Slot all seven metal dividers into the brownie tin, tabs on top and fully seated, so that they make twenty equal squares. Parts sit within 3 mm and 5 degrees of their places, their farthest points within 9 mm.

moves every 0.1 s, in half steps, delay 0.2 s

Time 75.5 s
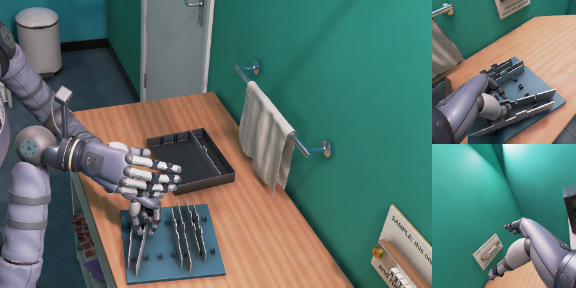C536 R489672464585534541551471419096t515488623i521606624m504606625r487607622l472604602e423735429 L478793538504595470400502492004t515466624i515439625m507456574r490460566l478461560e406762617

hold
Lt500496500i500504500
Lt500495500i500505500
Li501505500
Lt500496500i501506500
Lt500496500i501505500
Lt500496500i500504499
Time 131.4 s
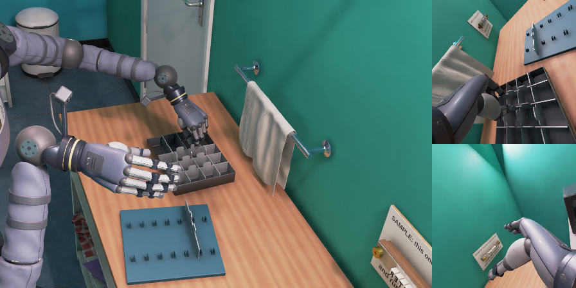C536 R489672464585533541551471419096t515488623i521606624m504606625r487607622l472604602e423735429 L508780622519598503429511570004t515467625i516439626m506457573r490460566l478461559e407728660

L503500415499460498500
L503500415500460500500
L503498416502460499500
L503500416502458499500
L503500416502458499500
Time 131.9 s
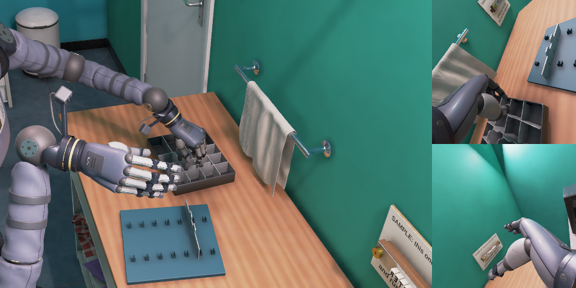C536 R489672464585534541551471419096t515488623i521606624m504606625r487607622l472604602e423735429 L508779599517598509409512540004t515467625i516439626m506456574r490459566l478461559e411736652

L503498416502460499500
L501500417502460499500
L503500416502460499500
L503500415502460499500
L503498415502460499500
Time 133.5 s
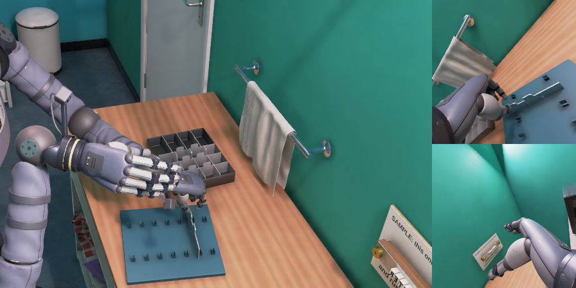C536 R489672464585533541551471419096t515488623i521606624m504606625r487607622l472604602e423735429 L509783554506598521406513467004t515467625i516439626m506456574r490459566l478461559e430749597

L498532501
L500530500
L500528500
L498526501
L500516500
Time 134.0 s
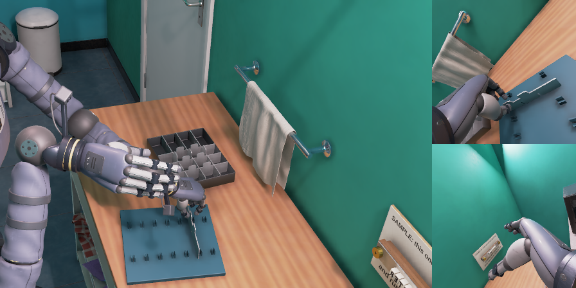C536 R489672464585534541551471419096t515488623i521606624m504606625r487607622l472604602e423735429 L509789554506598521406512468004t515467625i516439626m506456574r490459566l478461559e428750596

hold
L500500500
hold
Lt500495500i501506500
Li501507500
Lt500495500i501507500
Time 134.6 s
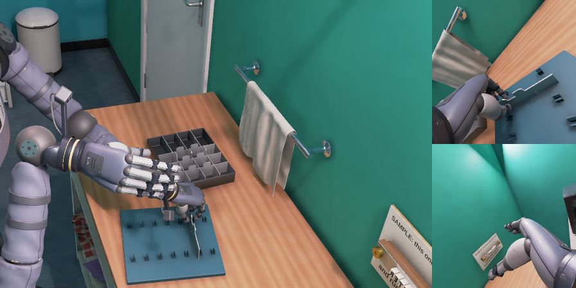C536 R489672464585533541551471419096t515488623i521606624m504606625r487607622l472604602e423735429 L509793554506598521406512468004t515467625i516439626m506456574r490459566l478461559e428751596

Lt500495500i501506499
Lt500495500i500504499
Lt500497499i500505499
Lt500494497i501509497m500500498r500500499l500500499
Lt501491496i502513495m500500497r500500497l501500497
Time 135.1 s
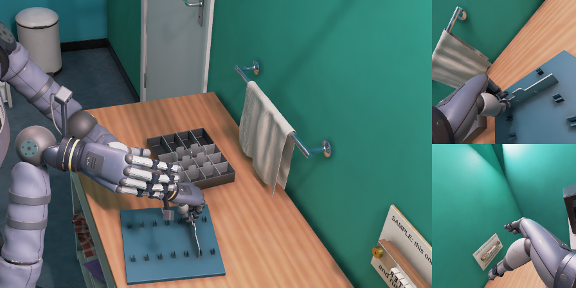C536 R489672464585533541551471419096t515488623i521606624m504606625r487607622l472604602e423735429 L509793554506598521406513468000t515461625i517447626m506456574r490459566l478461559e428751596

Lt502489496i502509497m500500497
L500498500i501506498m500500497r500500497l501499497
L500486500m500500497r500500497
L500472500t501488496m500500497l500500498
L500452500m500500497r500500497l500500498
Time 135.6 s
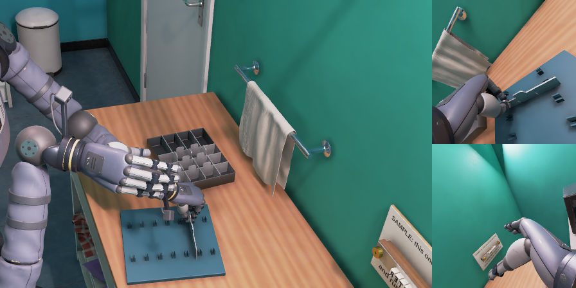C536 R489672464585534541551471419096t515488623i521606624m504606625r487607622l472604602e423735429 L509793555506598521406512468000t515462625i517451625m506456571r490460563l479460556e428751596

L499436503
L499420509498504501500m500500497r500499497l500499498e520482521
L498418520500508500500e520480533
L497440547500520500500m500500497r500499498l500499498
L494468576500530500500
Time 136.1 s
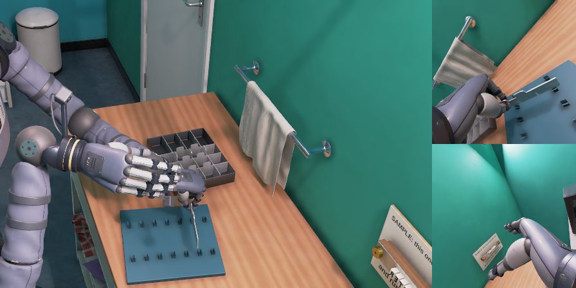C536 R489673464585533541551471419096t515488623i521606624m504606625r487607622l472604602e423735429 L509779555506598520406512469000t515462625i517450625m507456566r490459559l479460553e430748598

L494490593500536500500
L494498593500538500500m500499499r499499499
L493502591500538500500
L493502591500538500500e454478607
L494502593498538501500e453468605
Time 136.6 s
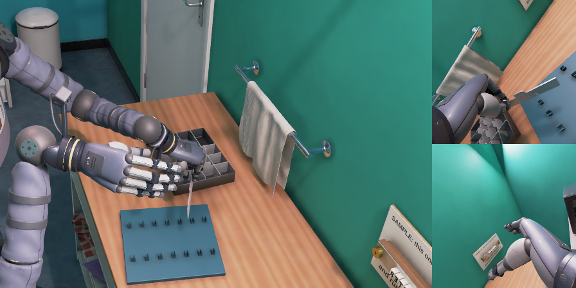C536 R489672465585533541551471419096t515488623i521606624m504606625r487607622l472604602e423735429 L508771574512598518401513494000t515462625i517450625m507456563r490458557l478459551e425747621

L494502593498536501500
L494502593500536500500
L494502593500538500500
L494502593501538502500
L493502591501538502500
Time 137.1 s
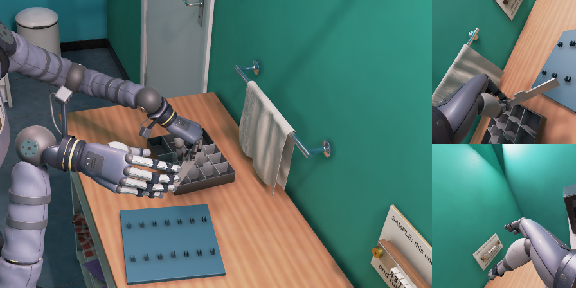C536 R489672465585533541551471419096t515488623i521606624m504606625r487607622l472604602e423735429 L506771598517598514405513528000t515462625i517450625m507455563r490458556l478458551e413740647

L493502591498538501500
L494502593498538501500
L494502593500538500500
L494502593500538500500
L495502590500538500500t502488496i501506498r500499499
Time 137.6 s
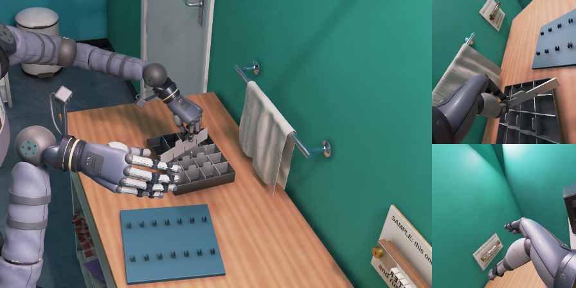C536 R489672464585533541551471419096t515488623i521606624m504606625r487607622l472604602e423735429 L505772622520598507420512559000t515462625i517450625m507455563r490458556l478458551e403727663

L495504586500538500500
L495514572497532499500
L495524554497526499500
L498526530
L499520509503506501500
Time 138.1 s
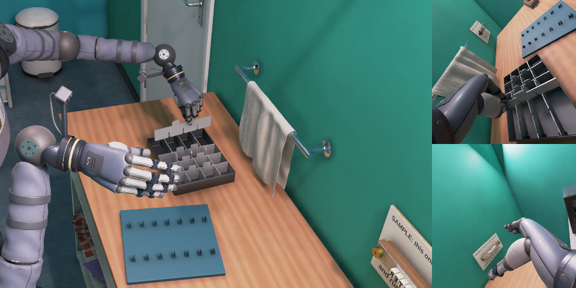C536 R489672465585534541551471419096t515488623i521606624m504606625r487607622l472604602e423735429 L504773645522598500443513581000t515462624i517450625m507455563r490457556l478458551e404724664

L500514500
hold
hold
hold
L499502498504496501500
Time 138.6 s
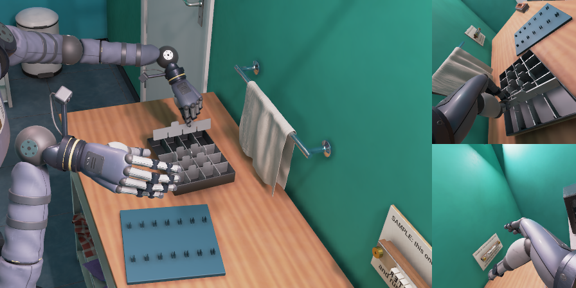C536 R489672464585533541551471419096t515488623i521606624m504606625r487607622l472604602e423735429 L503778649521598498449512585000t515462624i517450625m507455563r490457556l478458551e407726661

L499504498507494502500
L497510497507494502500
L499516498505496502500
L497524499
L500526500502498499500
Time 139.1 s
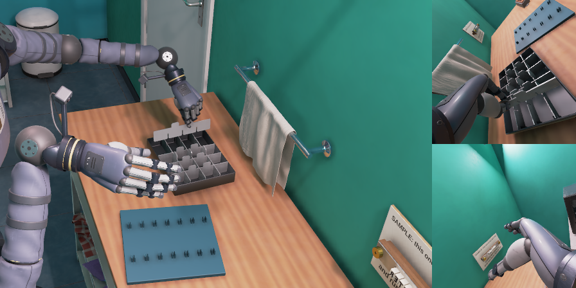C536 R489672464585533541551471419096t515488623i521606624m504606625r487607622l472604602e423735429 L503779649520598503446509584000t515462624i517450625m507455563r490457556l478458551e406726662

L500524500t503488496i501506498
L500516500500500500500
L497510499
L497508499
L497506499
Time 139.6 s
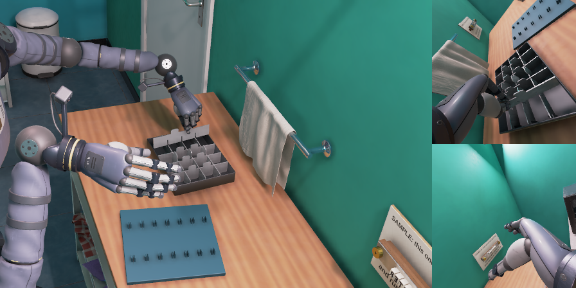C536 R489672465585534541551471419096t515488623i521606624m504606625r487607622l472604602e423735429 L503785649520598505445507583000t515462624i517450625m507455563r490457556l478458551e406728661

L498504501
hold
hold
hold
hold
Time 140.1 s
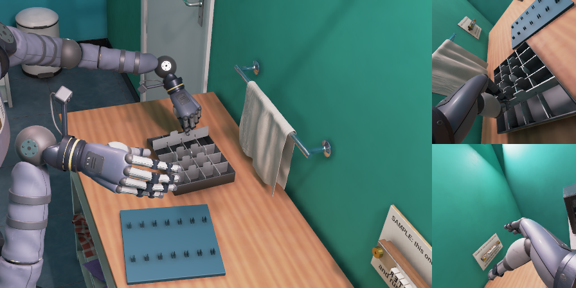C536 R489672464585534541551471419096t515488623i521606624m504606625r487607622l472604602e423735429 L503787649520598505445507583000t515462624i517450625m507455563r490457556l478458551e406729660

L500500500500502500500
L500500500500504500500
L500500500501504502500
L500504500
L502510499499502504500
L504518501498500505500
L504522501498500505500
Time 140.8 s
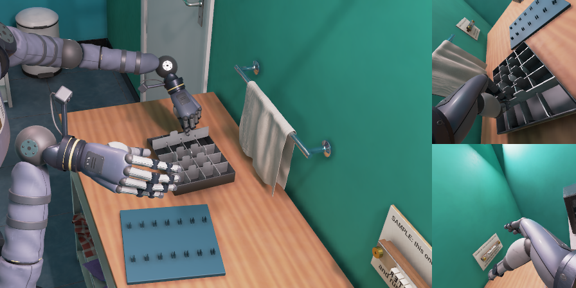C536 R489672464585534541551471419096t515488623i521606624m504606625r487607622l472604602e423735429 L503787649519598504447507585000t515462624i517450625m507455563r490457556l478458551e407729660

L503524501498500505500
L503522501
L501520502
L500516500
L500508500
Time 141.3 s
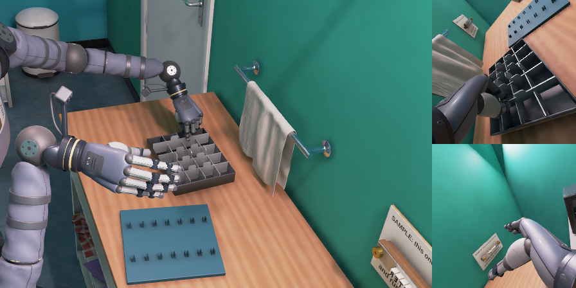C536 R489672464585534541551471419096t515488623i521606624m504606625r487607622l472604602e423735429 L503793649515599502447506585000t515462624i517450625m507455563r490457556l478458551e411730656

L500504500
L500504500501500502500
hold
hold
L498502501t502491497i501505498
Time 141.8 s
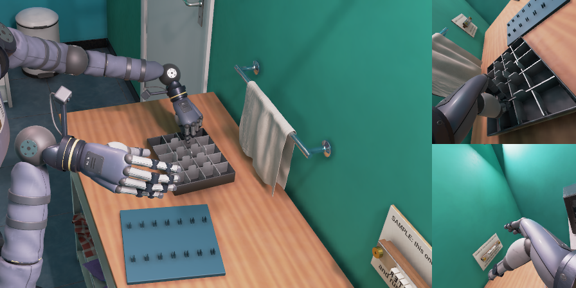C536 R489672464585533541551471419096t515488623i521606624m504606625r487607622l472604602e423735429 L503795649515599502447506584000t515462624i517450625m507455563r490457556l478458551e412731655

Lt500497499i500501500
Lt500501500i500499500
L500502500t500502500i499498501
Lt500503500i499496501
L500498500t500504500i499495501
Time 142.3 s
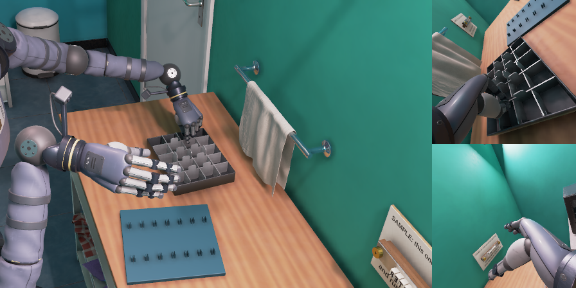C536 R489672464585533541551471419096t515488623i521606624m504606625r487607622l472604602e423735429 L503795649514599502447506585000t515463625i517449625m507455563r490457556l478458551e412731655

L500478500t500511500i498486500m500501505r500502504l500501502
L500458500t500518500i498480500m500501504r500501504l501502505
L499442503t500523500i499479500m500501507r500502507l500501504
L497434503t500520500i500479499m500500504e488470525
L488432515t500510500m500499504r500500503l500500502e481466530
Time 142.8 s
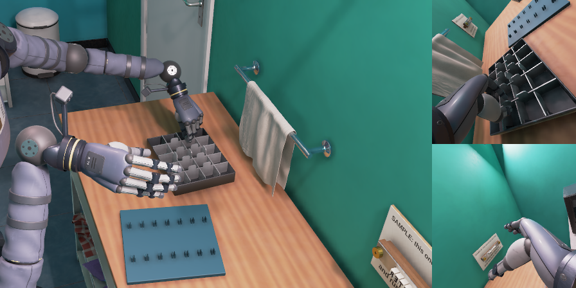C536 R490672465585534541551471419096t515488623i521606624m504606625r487607622l472604602e423735429 L503791649514599503447505585014t515475625i515436626m507456566r490459559l478460553e411730657

L479434524m500500504r500500502
L468440536r500500502
L462448543r500500502l500500502
L462456543
L468464536r500500501l501500501
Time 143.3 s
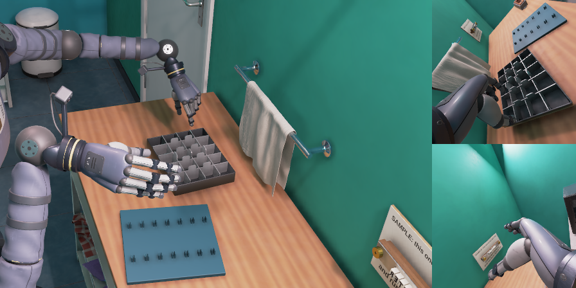C536 R489672464585533541551471419096t515488623i521606624m504606625r487607622l472604602e423735429 L499774654514599503447505584042t515492625i515415625m507456573r490460564l478460557e405722664

L479478524l501500501
L487488513
L496494506l500501501
hold
L499498503
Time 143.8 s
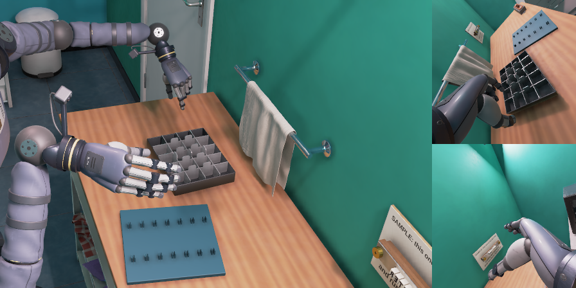C536 R489672464585533541551471419096t515488623i521606624m504606625r487607622l472604602e423735429 L492766662514599502447506585042t515492625i515415625m507456574r490460566l479460559e398717669

L498500501
hold
hold
hold
hold
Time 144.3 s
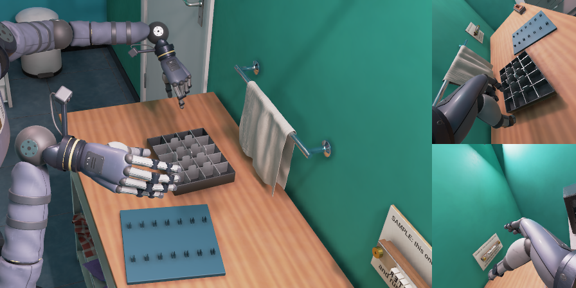C536 R489672464585533541551471419096t515488623i521606624m504606625r487607622l472604602e423735429 L492766663514599502447506585042t515492625i515415625m507456574r490460566l478461560e398717669

hold
hold
hold
hold
hold
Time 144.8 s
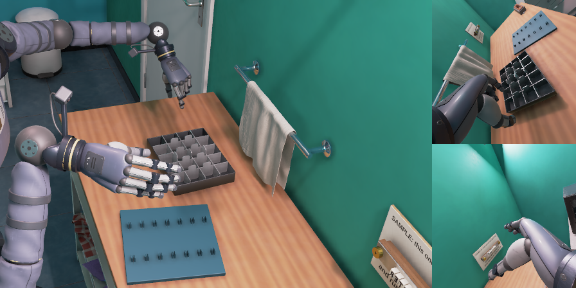C536 R489672464585533541551471419096t515488623i521606624m504606625r487607622l472604602e423735429 L492766663514599502447506585042t515492625i515415625m507456574r490460566l478461560e398717669

hold
hold
hold
hold
hold
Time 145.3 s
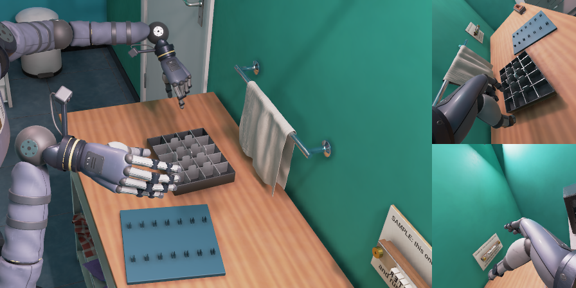C536 R489672464585534541551471419096t515488623i521606624m504606625r487607622l472604602e423735429 L492766663514599502447506585042t515492625i515415625m507456574r490460566l478461560e398717669

done
